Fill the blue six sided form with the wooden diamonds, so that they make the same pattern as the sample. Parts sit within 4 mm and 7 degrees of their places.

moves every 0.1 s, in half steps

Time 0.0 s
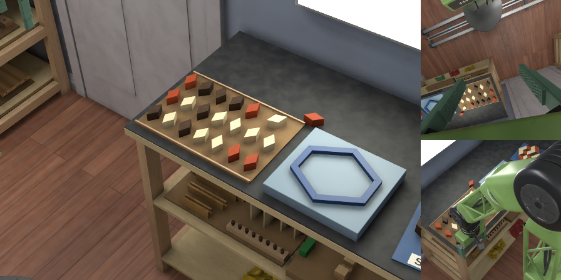C546 R370750605500600500426500567104e321598551

hold
B500498495
B500491484
B500483469
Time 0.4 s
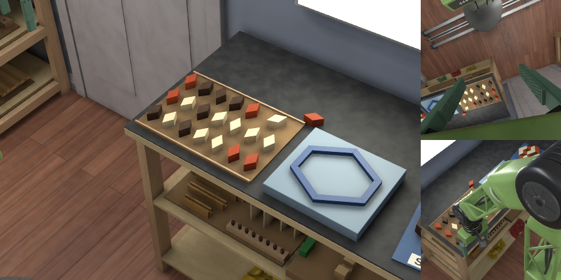C546 R374750601500600500428500569104e322598550

B500475454
B501469442
B503464435
B505462431
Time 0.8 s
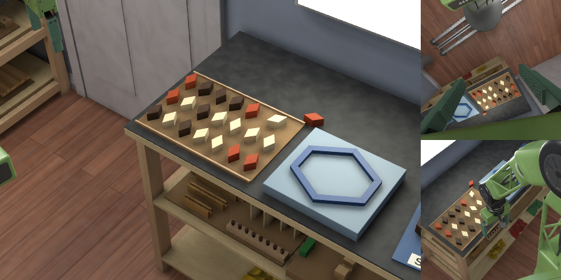C546 R398750579500600500442500581104e336598539

B506463431
B508466435
B509471443
B507477454
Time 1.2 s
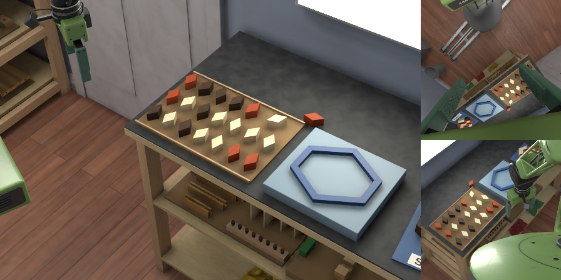C546 R420751554499600500458500591104e351598525

B506485468
B504493484
hold
hold
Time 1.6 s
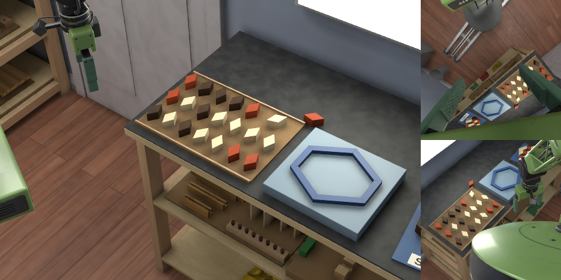C546 R423750548500600500462500593104e356598521

hold
hold
hold
hold
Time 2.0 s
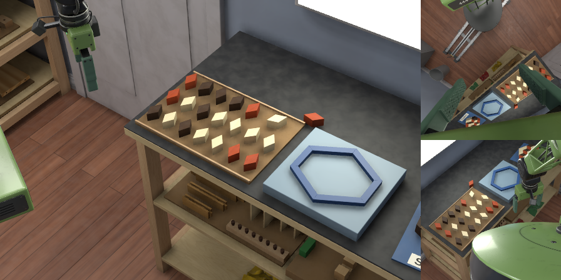C546 R423750548500600500462500593104e355598521

hold
hold
R500508500e500508500
R500520500e500520500
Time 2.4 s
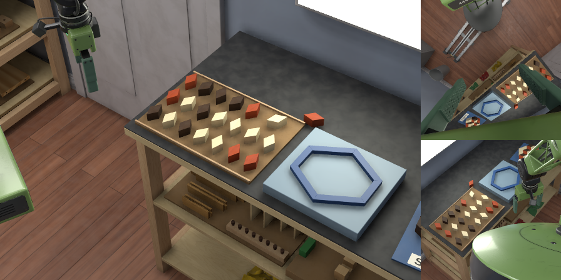C546 R423752548500600500462500593104e356598521

R500532500e498534499
R500542500e502540501
R500552500e512542504
R500548500e507540504
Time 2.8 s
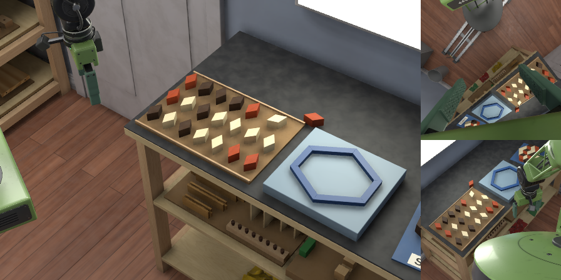C546 R423761548500600500462500593104e357607522

R500540500e500540500
R498538499e498540499
R502540501e500540500
R502540501e500540500
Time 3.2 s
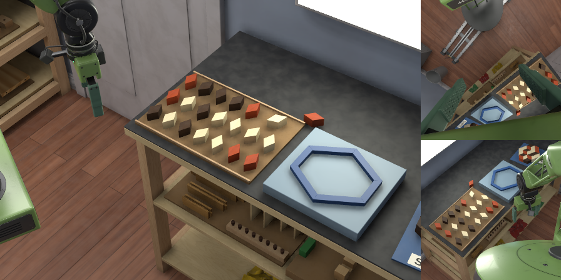C546 R424771548500600500462500593104e357615522

R500540500e500540500
R500538500e498540499
R500540500e498540499
R498540499e498540499
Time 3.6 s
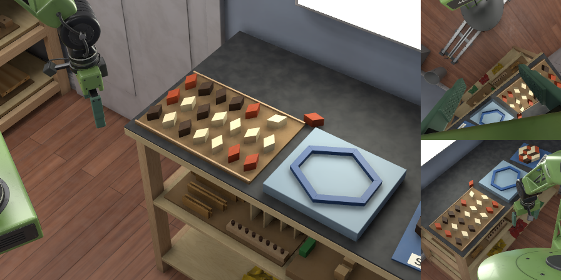C546 R423779548500600500462500593104e357624522

R500540500e500540500
R500540500e500540500
R500534500e493540496
R500520500e485534494
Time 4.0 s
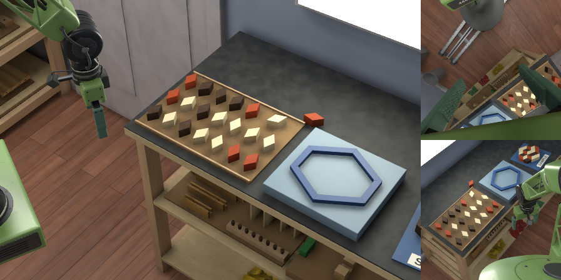C546 R423788548500600500462500593104e357633522

hold
hold
hold
hold
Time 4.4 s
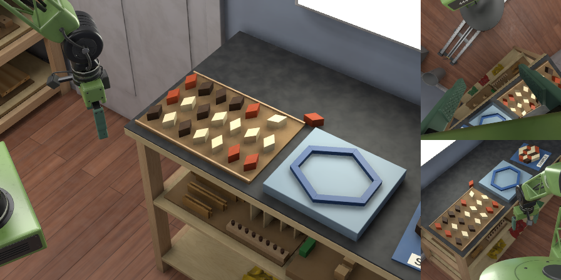C546 R423788548500600500462500593104e355635521

hold
R509510516500500500460
R520520534500500500460
R534532555500502500460
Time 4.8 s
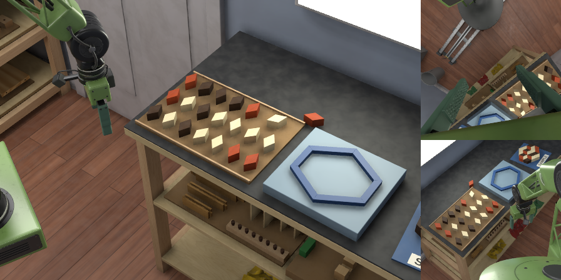C546 R426790552500600500462500593093e360636524

R541540568500502500460
R547546578500502500465
R551546582
R550546584
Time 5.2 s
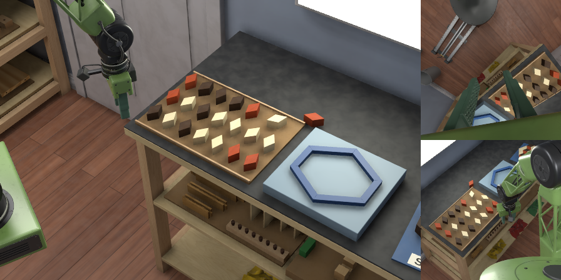C546 R437800570500600499464501593045e380640537

R550548584503502499500
R552548585
R550546584
R550548584500502500500
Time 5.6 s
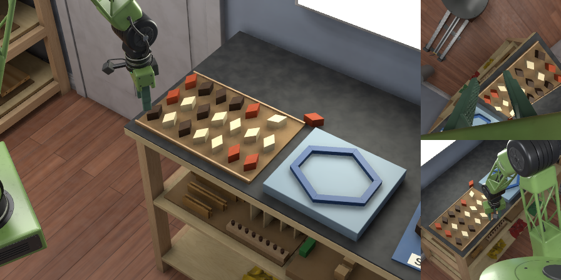C546 R447810586499600500465500594045e398647553

R550548584
R552548585501502498500
R553546583
R551546582503502499500
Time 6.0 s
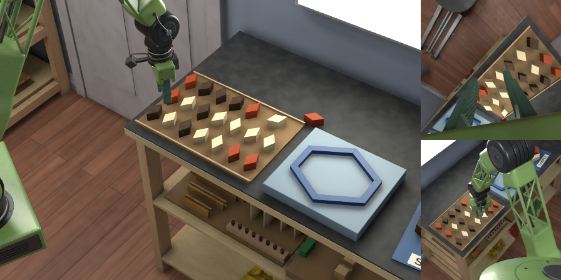C546 R460821607500600499466501594045e413657570

R551548582
R550548584501502498500
R550550584501502498500
R549552581
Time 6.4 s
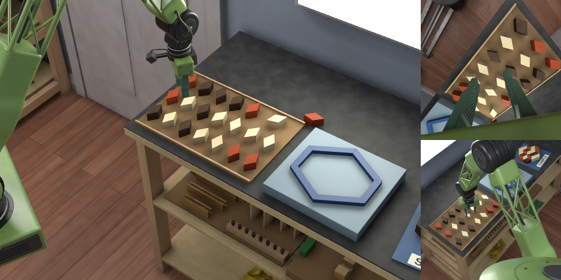C546 R471833625500600499468500595045e424669584

R550552579503502499500
R549554579
R545552572501502498500
R537544558500502500500
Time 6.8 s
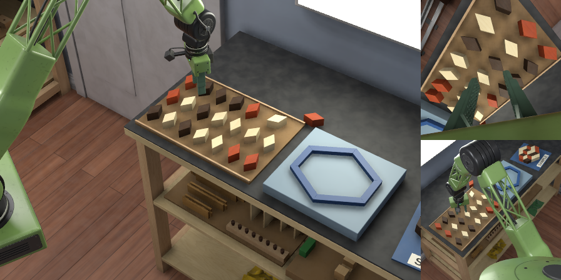C546 R481844642500600499469500595045e434683598

R526532544
R515516522
R503506506
hold
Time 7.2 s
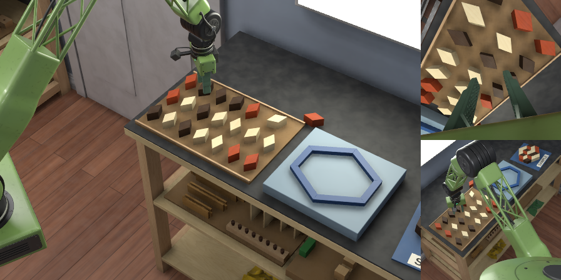C546 R484847646500600500469500595045e437688602

R500500500
R501504498
R499524497501498498500
R496550495501496498500
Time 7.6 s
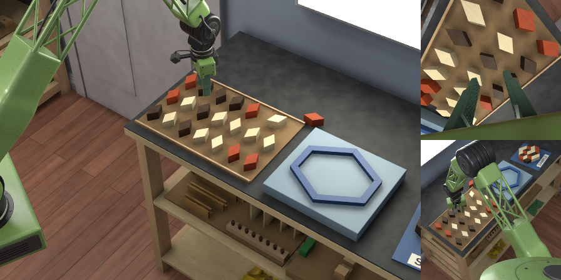C546 R484851646500600500468500595045e438689603

R494572494500494500500
R495578493500494500500
R496570495500496500500
R496554498500498500500
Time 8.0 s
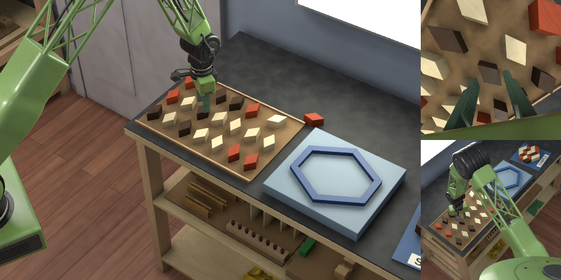C546 R483867644500600500465500594045e444699609

R498534499
R500520500
R500508500
hold
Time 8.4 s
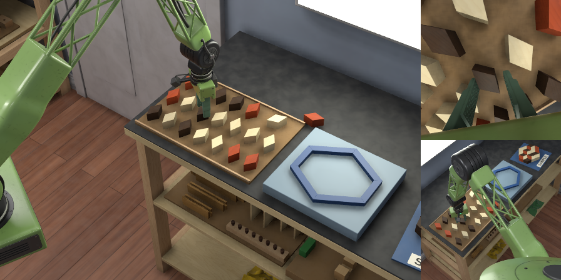C546 R483871644500600500465500594045e446703611

hold
R498498499500500500479
hold
R500500500
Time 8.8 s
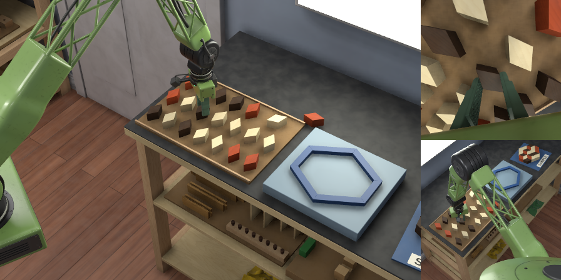C546 R482871644500600500465500594033e446703611

hold
hold
hold
R500472500
R504442497
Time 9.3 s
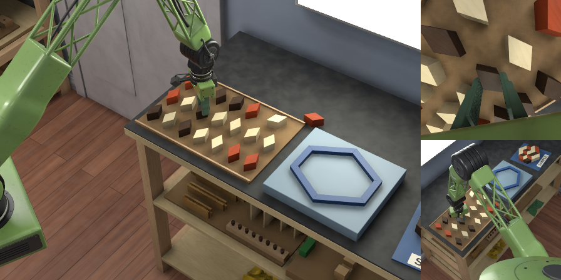C546 R482869644500600500465500594032e445701610

R523430483500496500500
R547436468500492500500
R560438460501490503500
R566438454502490501500
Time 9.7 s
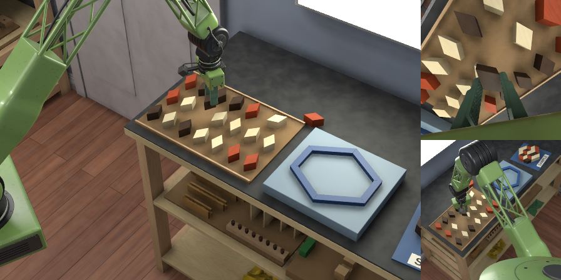C546 R491853638500600501460499592032e444692599

R577462446502490501500
R586484442500488500500
R589498441499488502500
R587498440500488500500
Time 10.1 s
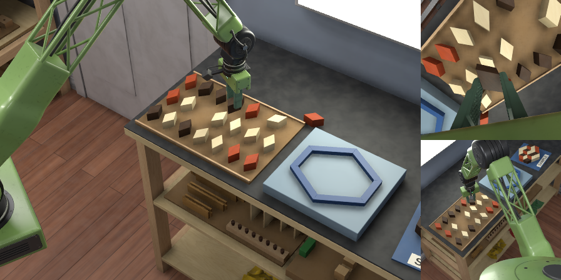C546 R509848626498600501452498588032e453692588

R587500440502488501500
R587502440502490501500
R590502439500490500500
R588498438500488500500
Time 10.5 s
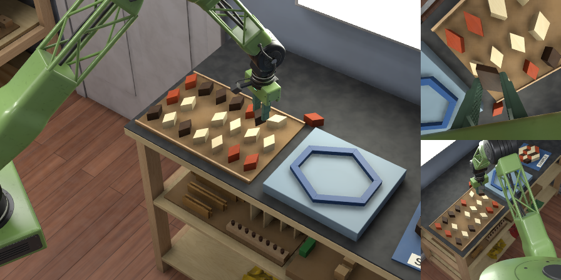C546 R528848612497600502445497584032e463696577

R587500440500488500500
R589500441502488501500
R589500441502488501500
R588502438501490498500
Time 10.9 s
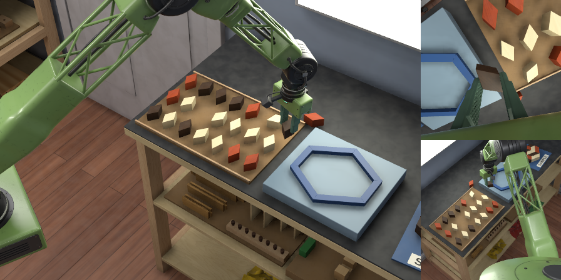C546 R547848599496600503437495578032e474703567

R587500440501490498500
R587500440502488501500
R587502440502488501500
R587502440500488500500
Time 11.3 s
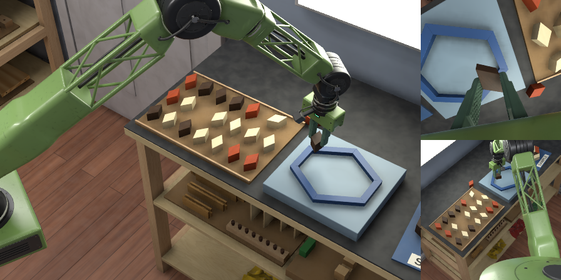C546 R567848585495600503431494572032e484712558

R587500440500488500500
R587500440503490499500
R586500442503490499500
R581500446500490500500
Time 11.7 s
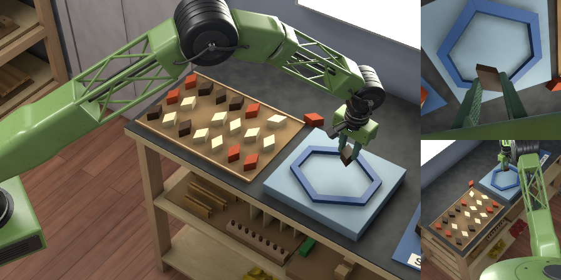C546 R586848571494600504425493566032e493723549

R568506455500492500500
R548508467501494498500
R524504481
hold
